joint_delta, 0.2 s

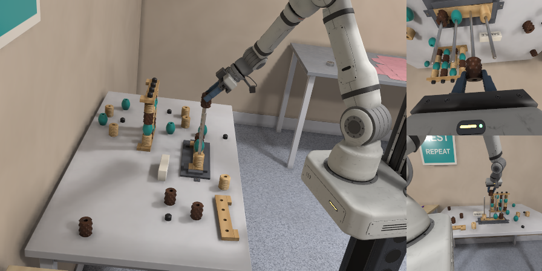R joints 65 29 116 -97 -31 57, 401 -464 292, 65 -17 -74, 26 97 0, 35. Torso joints 602. Base. Camera 876 996 916, -28 -84 -46, -96 25 12

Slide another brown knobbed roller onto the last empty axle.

R500524502543503451465
